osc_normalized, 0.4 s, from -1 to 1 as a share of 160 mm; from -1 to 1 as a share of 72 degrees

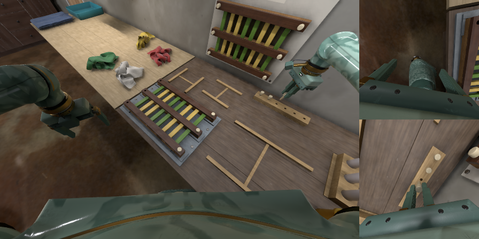R 546 -524 107, 1 0 -100, 100 -6 1, 16. L 376 323 128, 0 0 -100, 39 -92 0, 110. Base. Camera 152 -3 518, 54 -2 -84, -3 -100 0

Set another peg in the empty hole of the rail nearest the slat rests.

[-0.125, 0.505, 0.145, -0.002, -0.004, -0.274, 1.00, 0.000, 0.000, 0.000, 0.000, 0.000, 0.000, -1.00, 0.000, 0.000, 0.000]
